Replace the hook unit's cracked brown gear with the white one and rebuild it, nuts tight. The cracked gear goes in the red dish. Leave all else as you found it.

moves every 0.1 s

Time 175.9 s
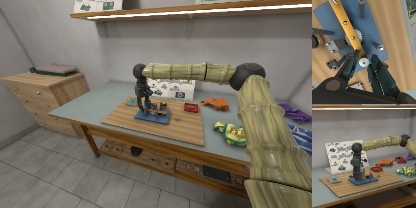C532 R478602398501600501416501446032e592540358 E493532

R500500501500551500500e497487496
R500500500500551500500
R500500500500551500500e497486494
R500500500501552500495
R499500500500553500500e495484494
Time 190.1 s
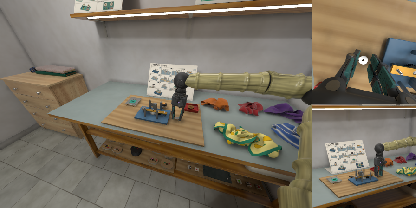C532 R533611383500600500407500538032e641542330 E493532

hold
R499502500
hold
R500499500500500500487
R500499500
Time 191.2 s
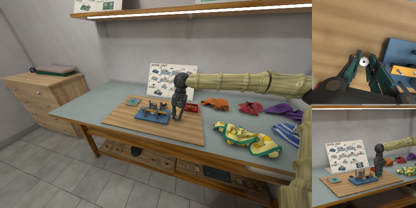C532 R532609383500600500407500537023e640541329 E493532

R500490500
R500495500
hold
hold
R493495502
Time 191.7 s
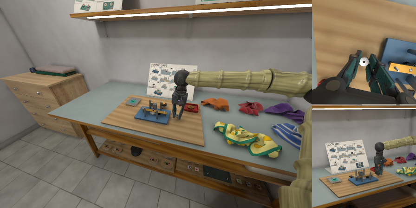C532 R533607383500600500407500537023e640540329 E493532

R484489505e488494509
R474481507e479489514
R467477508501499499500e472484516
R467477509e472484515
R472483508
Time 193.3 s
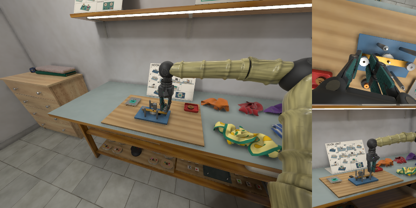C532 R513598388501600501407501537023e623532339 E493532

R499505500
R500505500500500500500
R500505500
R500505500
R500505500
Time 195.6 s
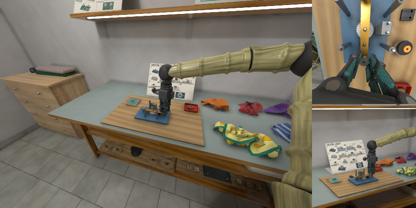C532 R513601388500600500559500581023e617517333 E493532

R497500500500554500500e489481492
R497500500500555500500
R496500500500554500500e486478491
R496500500500554500500e485478491
R496500500500555501500e482476489
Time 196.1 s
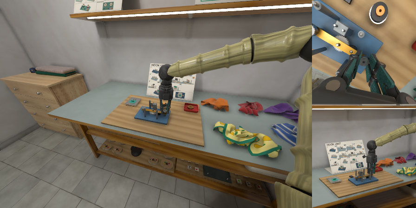C532 R513601388500600500599500490023e610505328 E493532

R496500500500554500500e480475488
R496500501500554500500e478475488
R495500501501554501500e475474486
R495500501501555500500e471473485
R495500502501555500500e468473485
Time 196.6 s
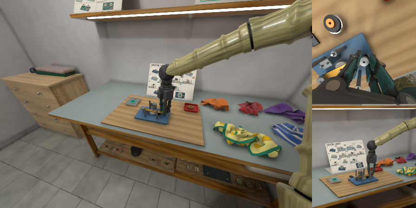C532 R513601388501600500541500409023e598491321 E493532

R495500502501555500500e464473484
R494500502501554500500e461474484
R494501503501554500500e458476483
R494501503501554501500e456477483
R494500503502541501500e463483486
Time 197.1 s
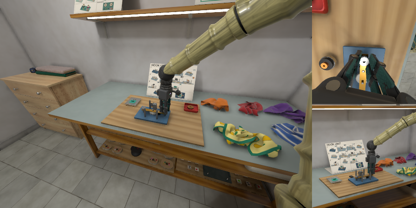C532 R513602388501600499452500413023e577478312 E493532

R494500503502518500510e476490491
R494500503501488501509
R497501501501460501500
R502501499500445501500e543521517
R501500498500442500500e547526519
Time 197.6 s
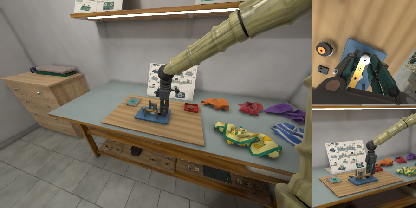C532 R512602389500600500496500400032e582481314 E493532

R500500499500442500500
R501500499500442501500e538528517
R500499499500442501500e536530518
R500500500500442500500
R500501500500442500500e526529516
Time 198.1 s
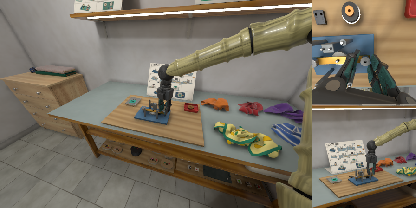C532 R512602388500600500588500452032e602496323 E493532

R499500499500444500500e524529515
R500500500500445500500
R500501500500445500500e518525512
R499500499500445500500
R500500500500446500500e514523511
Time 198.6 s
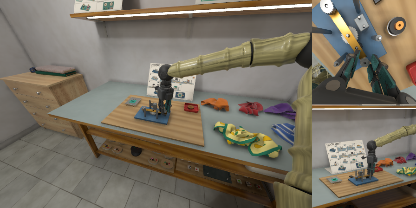C532 R512601388500600501585500553032e613510330 E493532

R500500500500447500500
R500500499500447500500e511522509
R500500499500448500500
R500501500500447500500e509520508
R499500500500447500500
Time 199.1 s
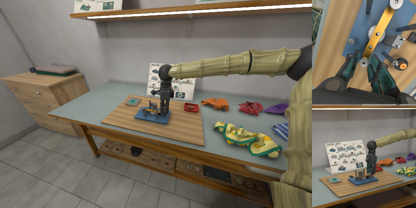C532 R512601388500600501501499600032e619521335 E493532

R500500500500447500500e507518507
R500500499500447500500
R500500499500447499500e506517507
R500500500500447499500
R500500500500447500500e505516506
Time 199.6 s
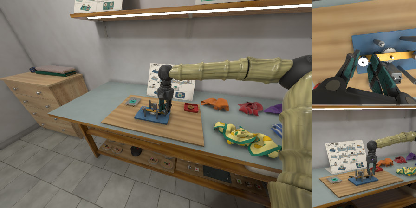C532 R513601388501600501416500554032e622530339 E493532

R500500500500448500500
R500500500500449500500e503514505
R499500499499449500500
R500500499499451500500e502514505
R500500500500467500500
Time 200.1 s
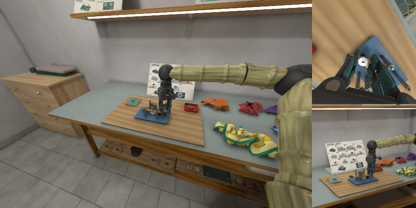C532 R513601388500600501405501470032e624538341 E493532

R500500500500487500500
hold
hold
R500501500500522500487
R501501500501543500500e498490496
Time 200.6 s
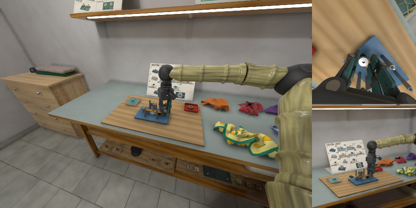C533 R513602388501600501402501480024e624537341 E493532

R501499500501550500500
R500499500500551500500e497488496
R500499500500551500500
R500499500500553500494e496486495
R499499500500553500500
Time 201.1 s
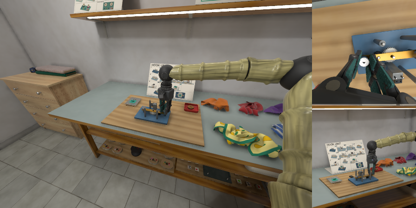C532 R513602388500600500430500571023e623530339 E493532

R499499500501553500500e495484494
R499499500501553500500
R499499500500553500500e494484494
R499499500500553500500
R499499500500552500500e493483493
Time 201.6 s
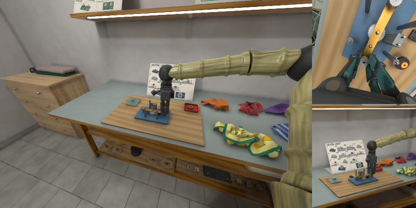C532 R513602388500600500523499597023e619521335 E493532

R499499500500553500500
R499499500500553500500e491481492
R499499500500553500500
R498499501500553500500e488480492
R498499501500554500500
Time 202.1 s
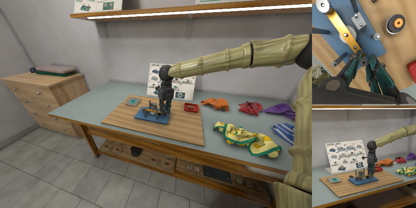C532 R513602388500600500591500541023e614511331 E493532

R498499501500555500500e485477489
R498499501500556500500
R498499501500555500500e481475488
R497499501500555500500e478475488
R497499501500556500500e475474486
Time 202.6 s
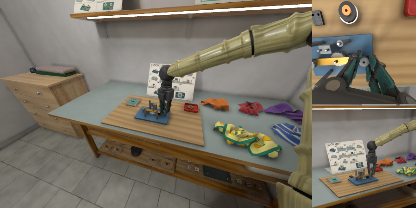C532 R513602388500600500574500433023e604497324 E493532

R497499502501557499500e470472485
R497499502501558499500
R496499502501558500500e462472483
R496499503501558500500e460474483
R496499503501559500500e455475482
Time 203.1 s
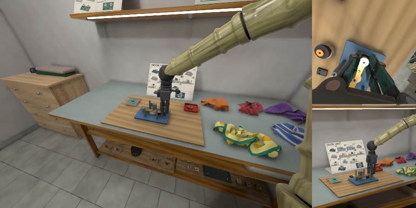C532 R513602388501600500484500401023e585482315 E493532

R495499504501553500500e456478483
R495499504502531500500e467485488
R496499504502504500510e486494495
R496499503501474500509e514506506
R498500500500451500500e536517515
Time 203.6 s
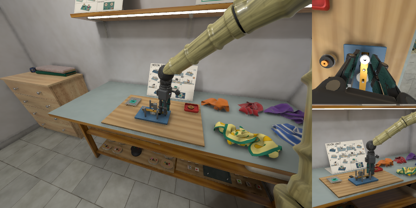C532 R513602389501600500462501407032e576477311 E493532

R501501499500442501500
R501500499500441501500e544527518
R500500499500442500500e542529518
R501501499500442500500
R501500499500442500500e532529516
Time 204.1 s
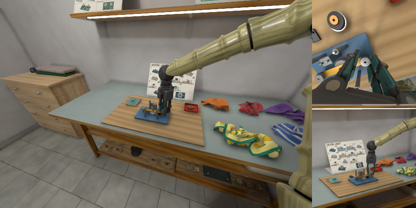C532 R513602388500600501567500426032e597491321 E493532

R500499499500442500500
R500500500500443500500e526529515
R500500499500444500500
R500501499500445500500e519526513
R500500499500445500500
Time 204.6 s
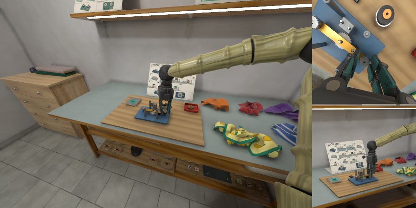C532 R513602388500600501597500524032e611506329 E493532

R500500500500445500500e514524511
R500500500500447500500
R500501500500448499500e511521510
R500500500500447499500
R500500500500447500500e509520508
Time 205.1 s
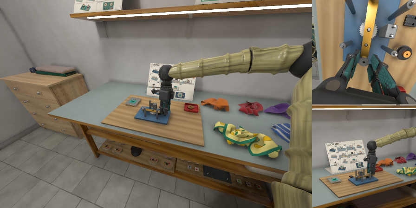C532 R513602388501600501530499595032e618518334 E493532

R499500499500447500500
R500501499500447500500e508518507
R500500499500448500500
R500500500500447500500e506518507
R500500500500447499500
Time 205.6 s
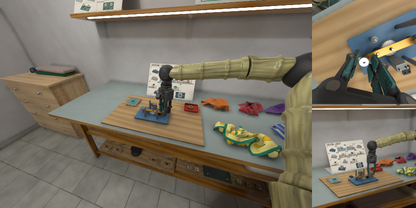C532 R513602388500600501443499582032e622528338 E493532

R500500500500448499500e504516506
R499499499500448500500
R500500499499448500500e504515505
R500500500500449500500
R500501500500450499500e503514505
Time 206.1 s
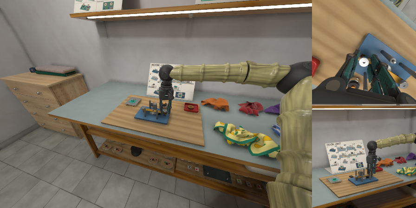C532 R513602388500600501401501488032e624535340 E493532

R500500500500458499500
R499500500499477500500
hold
hold
hold
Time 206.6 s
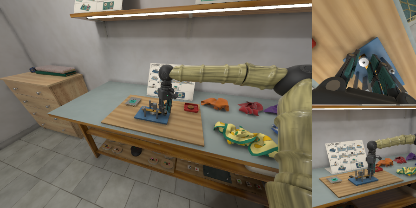C532 R513602388501600501409501459032e624538341 E493532

R500500500501522500487e501496498
R500499500501543500500
R500499500500550500500e498487495
R500499500500551500500
R500499500500551500500e497487495
